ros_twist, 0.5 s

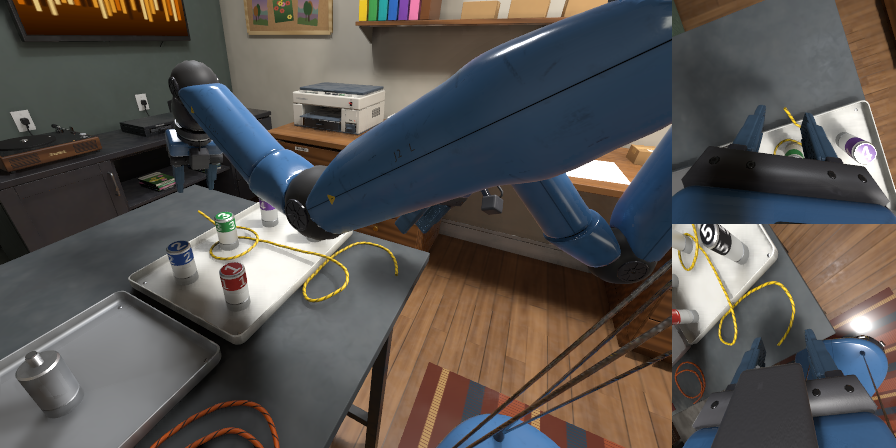R 385 33 911, 38 31 -87, -1 -94 -34, 58. L 750 327 950, 41 7 -91, -10 -99 -12, 50. Base. Camera 56 482 1223, 68 -53 -50, -61 -79 0

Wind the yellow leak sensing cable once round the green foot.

right_twist: {linear: {x: -0.008, y: -0.008, z: 0.031}, angular: {x: 0.04, y: -0.04, z: 0.00}}
right_gripper: {position: 0.060}
left_twist: {linear: {x: -0.019, y: -0.003, z: 0.053}, angular: {x: 0.00, y: 0.04, z: 0.00}}
left_gripper: {position: 0.060}
cmd_vel: {linear: {x: 0.000, y: 0.000}, angular: {z: 0.000}}
